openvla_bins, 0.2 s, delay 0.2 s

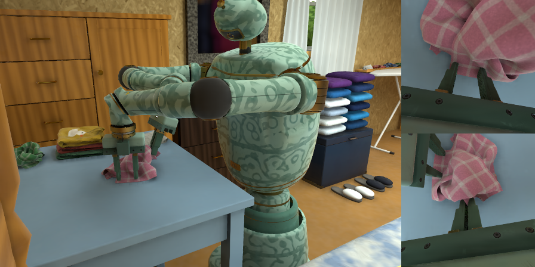R -149 54 936, -32 94 9, -50 -25 83, 3. L -211 120 859, 1 96 29, 99 -5 13, 37. Base. Camera 1204, -1 -95 -30

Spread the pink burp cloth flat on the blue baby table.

128 128 128 128 128 128 0 129 131 129 128 128 128 85 128 128 128
